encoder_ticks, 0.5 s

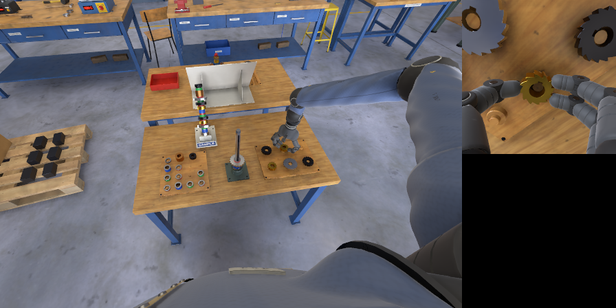R joints 81 44 -120 76 -53 1 80, 802 -462 21, 1 0 -100, 72 69 1, 40, tips 0 -36 162, 15 26 160, -15 26 159. Torso joints 893. Base. Head -11 52. Camera 132 -22 931, 60 -11 -80, -18 -98 0
2965,2554,683,2908,1450,2063,2958,40,0,-36,162,15,26,160,-15,26,159,893,0,0,2048,1927,2643

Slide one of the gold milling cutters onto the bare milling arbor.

3007,2569,687,2966,1415,2055,2977,26,0,-29,159,15,21,157,-15,21,158,895,0,0,2048,1927,2644
